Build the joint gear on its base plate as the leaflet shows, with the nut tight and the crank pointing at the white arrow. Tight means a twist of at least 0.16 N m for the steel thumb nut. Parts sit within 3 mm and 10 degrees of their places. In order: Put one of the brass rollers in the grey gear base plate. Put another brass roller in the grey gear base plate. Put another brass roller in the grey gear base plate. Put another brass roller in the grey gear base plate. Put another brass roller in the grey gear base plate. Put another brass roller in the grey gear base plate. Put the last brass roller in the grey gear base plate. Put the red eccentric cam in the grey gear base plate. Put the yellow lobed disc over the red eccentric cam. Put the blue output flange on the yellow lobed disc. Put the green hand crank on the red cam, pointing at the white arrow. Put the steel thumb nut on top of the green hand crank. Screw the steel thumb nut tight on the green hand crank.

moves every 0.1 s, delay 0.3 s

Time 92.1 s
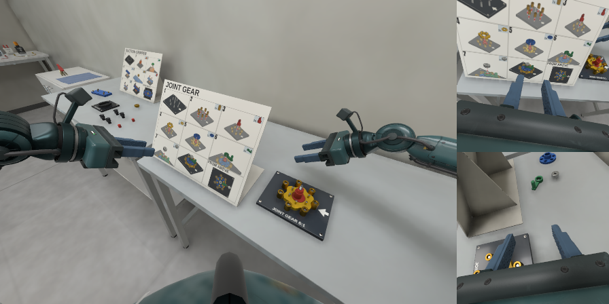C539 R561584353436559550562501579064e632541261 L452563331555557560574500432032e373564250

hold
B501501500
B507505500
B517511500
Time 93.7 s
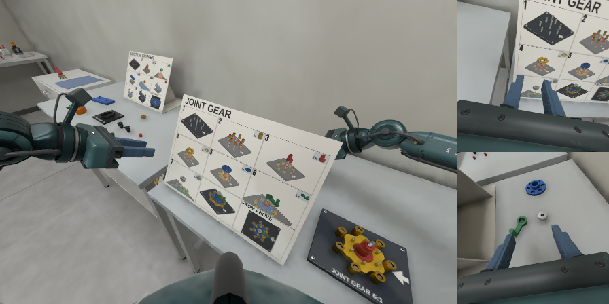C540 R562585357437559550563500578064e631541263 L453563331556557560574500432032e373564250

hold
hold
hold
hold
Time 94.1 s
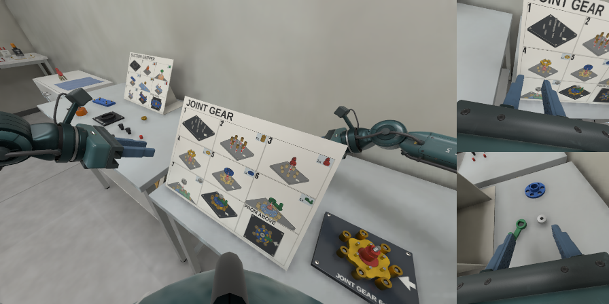C539 R562584357437559551563500578064e630541264 L452563331555557561574500432032e373564251

R488493511500500500492
R476488523
R470496530
R468509532
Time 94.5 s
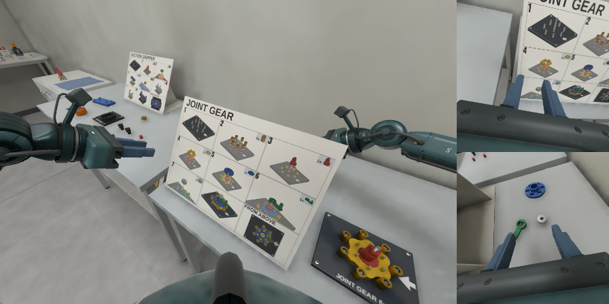C539 R562584358437559551563500578064e631541263 L452563331555557560574500432032e373564250

R467516532501500501500
R467517532
R468517531
R468517531501501500500
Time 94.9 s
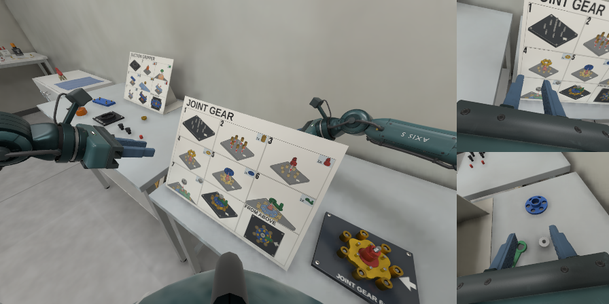C539 R548584371437559550562500578056e623541278 L452563331555557561574500432032e373564250

R468518532
R469518531
R474517526
R481515519
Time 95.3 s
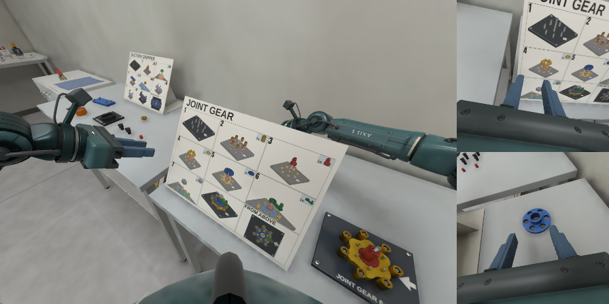C539 R534592385436558551562500578056e609546292 L452563331555557561574500432032e373564250

R490509510
hold
hold
hold
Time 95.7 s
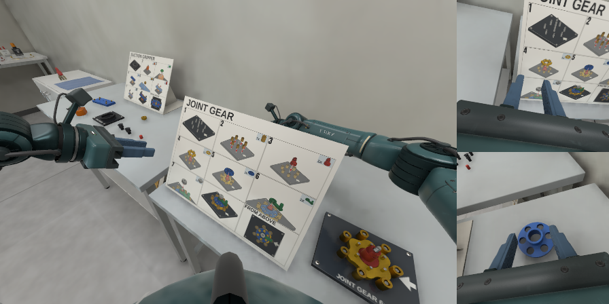C539 R523598395436558551562500578056e593553301 L452563331555557561574500432032e373564250

hold
hold
R497506503
R494512505
R493514504
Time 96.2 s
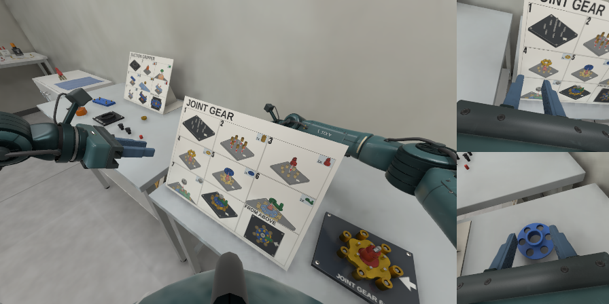C539 R523599396436558551563500578056e592553302 L452563331555557560574500432032e373564250

R495511503
R497506502
hold
hold
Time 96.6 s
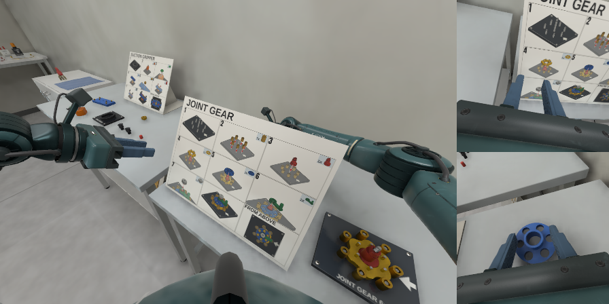C539 R521603397436558551563500578056e588556303 L452563331555557560574500432032e373564250

hold
R500500500500500500460
R500500500500500500460
R500500500500500501460
R500500500500500500460
R500500500500501500463
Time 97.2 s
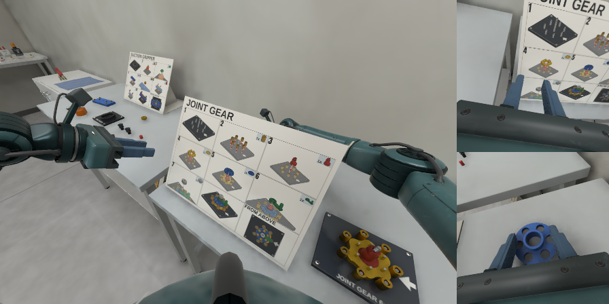C539 R520604398436558551563500578056e587557303 L452563331555557560574500432032e373564250

hold
R502488499500499500500
R504467497500497500500
R505452494500495500500
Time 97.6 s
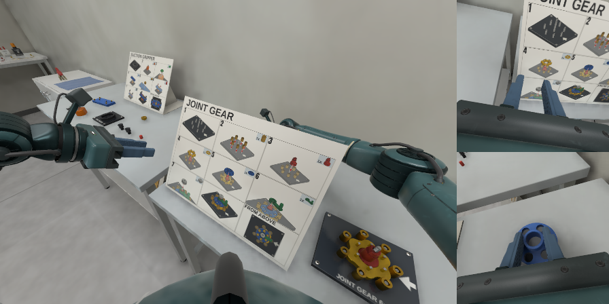C539 R520604398436557552563500577033e587557303 L452563331555557560574500432032e373564250

R506449491500493500500e515474497
R511455484500491500500e519478494
R517463475500488500500e526484487
R523475466500488501500
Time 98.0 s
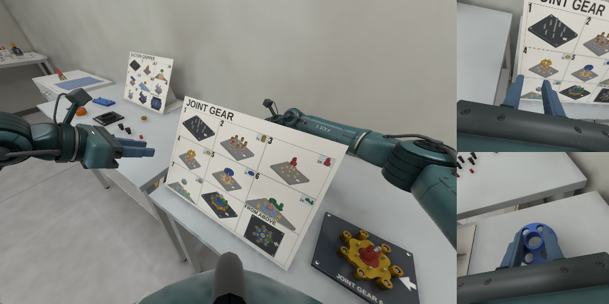C539 R522592396435557549560500580033e591551303 L452563331555557560574500432032e373564250

R527490460499490501500
R529500457499493500500
R529503457499494500500
R529503457499495500500
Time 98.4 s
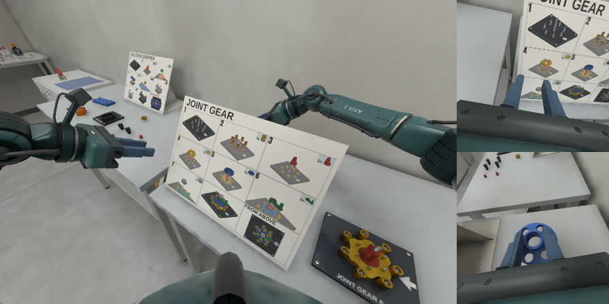C539 R529575385428557539547499588033e602543297 L452563331556557560574500432032e373564250

R529503457500495500500
R530503456500494500500
R530502456499494500500
R529502457499494500500
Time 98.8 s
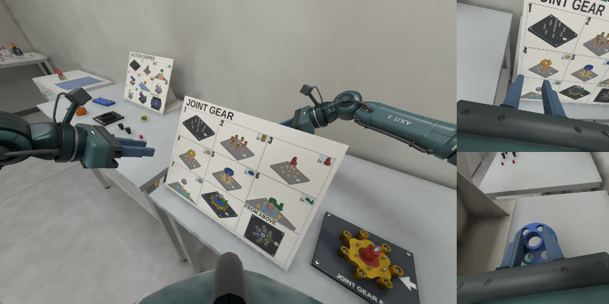C539 R540575369425557532540500592033e618544283 L452563331556557560574500432032e373564250

R528504457500493500500
R523509462500492501500
R517515471499492501500
R510515482499494500500
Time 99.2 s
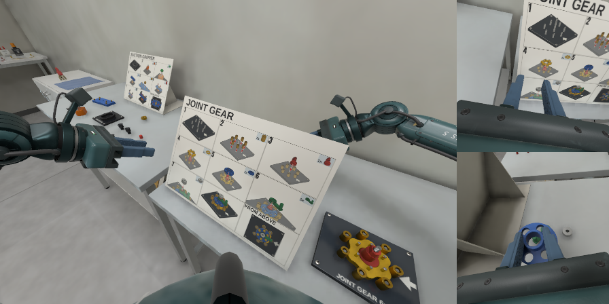C539 R555576347423558526531500595033e630544265 L452563331556557560574500432032e373564250

R504508493
hold
hold
B499499500
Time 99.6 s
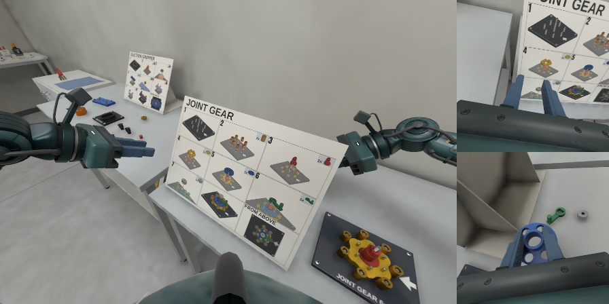C539 R562581334420557517521500598033e634545255 L452563331555557560574500432032e373564250

B492496500
B479489500
R501499498 B466482500
B456477500
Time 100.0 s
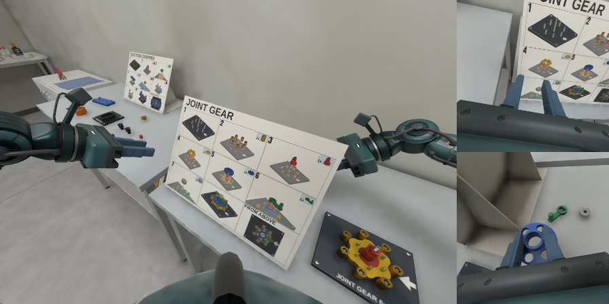C540 R563582334420558517521500598033e634545255 L453563331555557560574500432032e373564251

B453476500
B455477500
B462480500
B474486500
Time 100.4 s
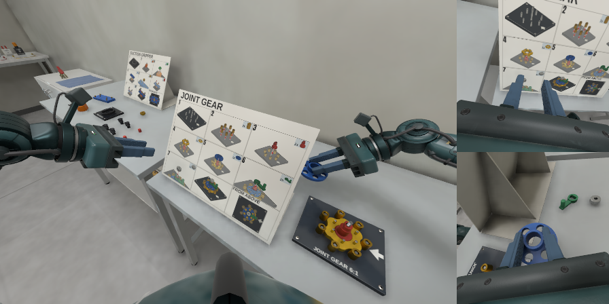C539 R563582334420558517521500598033e632545258 L452563331556557560574500432032e372564253

B488494500
hold
hold
hold
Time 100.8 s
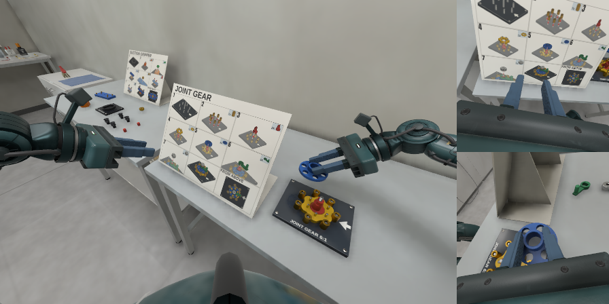C539 R562581334420557517521500598033e633545256 L452563331555557561574501432032e372564252

hold
R500500500
hold
hold
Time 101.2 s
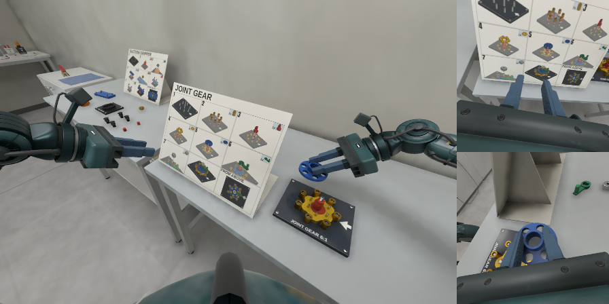C539 R563582334420558517521500598033e634545255 L452563331555557560574500432032e373564250

R500492496500492500500
R500484490500485500500
R500487484500482500500
R500496478500482500500
R501502477500482501500
R501506477499482501500
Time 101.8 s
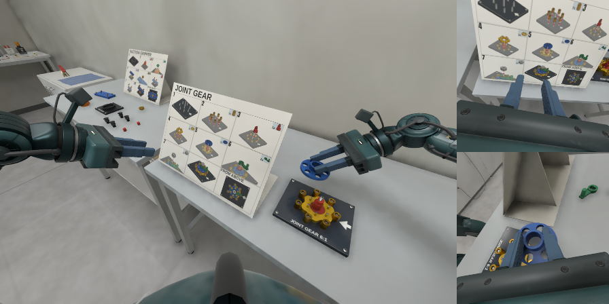C539 R563578332419558508510500600033e633544257 L452563331555557560574500432032e373564250

R501509477499482500500
R502510478500483500500
R502510482500485500500
R501510488500489500500
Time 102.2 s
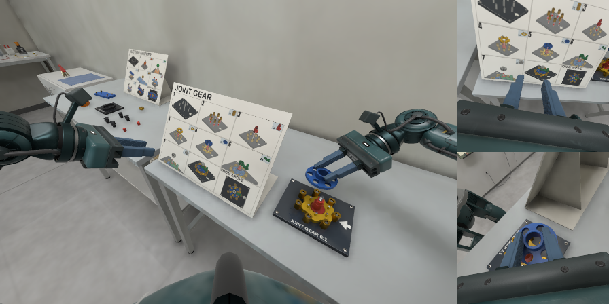C539 R563578322419557485482500598033e632545259 L452563331555557560574500432032e373564251

R501514494500494499500
R500517498
R500512499
R500504500500500500500
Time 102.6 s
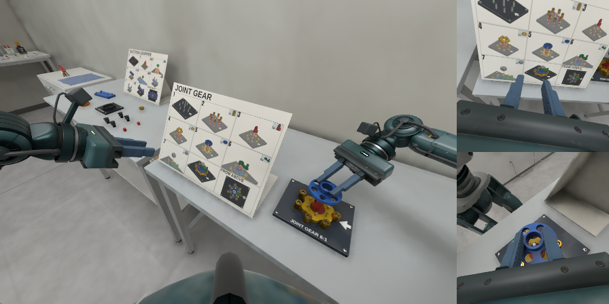C539 R563583314424557468461500592033e631547261 L452563331555557560574500432032e373564250

hold
R500500500
hold
R499502500
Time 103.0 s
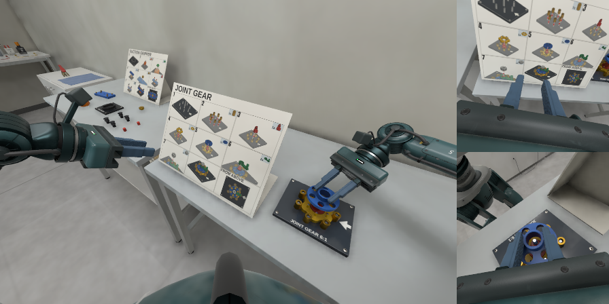C539 R563588314425558466459500591033e631548262 L452563331555557560574500432032e373564251

R498504500
R499505499
R500505499
R500505500
R500506500
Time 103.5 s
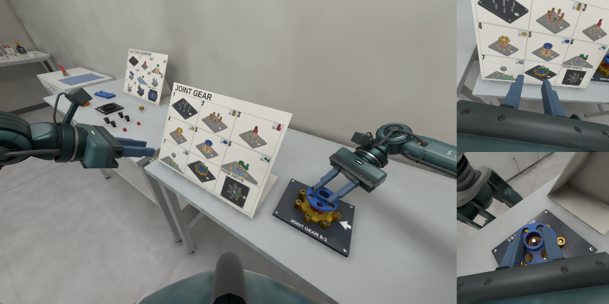C539 R563589314425558467459500591033e630549262 L452563331555557560574500432032e373564250

R500506500
R500505500
R500505500
R500506500
